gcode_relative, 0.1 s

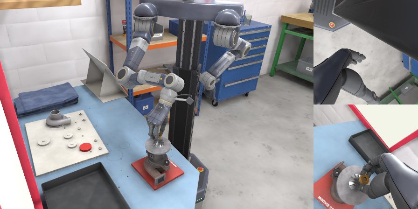R 529 22 201, 1 0 -100, 94 -35 0, 17, tips 12 31 124, 24 63 125, 6 63 124, -10 43 56, -22 42 51. L -147 185 149, -91 39 -14, -2 29 96, 96, tips 15 12 123, 21 -106 124, 4 -106 125, -13 -107 122, -28 -104 102. Base. Camera 1377 268 869, -83 -25 -50, -31 95 3

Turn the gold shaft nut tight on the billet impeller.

T1 G91 G1 X0.0 Y0.0 Z0.0 A0.0 B0.0 C0.0 S17.4
T1 M100 (thumb) -1.5 -4.3 1.2
T1 M100 (index) 0.4 2.5 0.5
T1 M100 (middle) 0.0 2.5 0.6
